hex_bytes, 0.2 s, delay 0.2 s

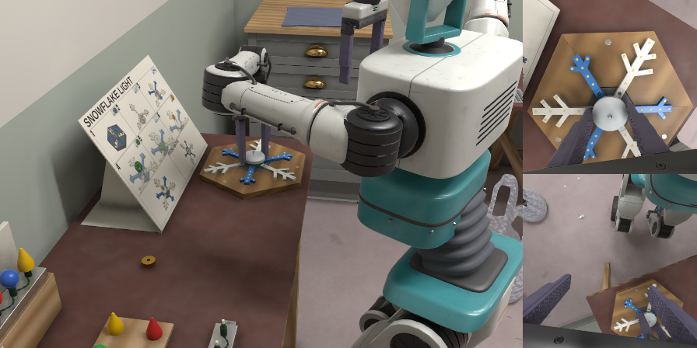R 239 457 1270, 0 100 0, -63 0 -77, 128. L -21 681 1258, 0 100 0, 89 0 46, 55. Base. Camera 1529, 0 51 86, 100 0 0

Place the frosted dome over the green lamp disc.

8008008008008008000007FF7FF7F7800800800790800800800
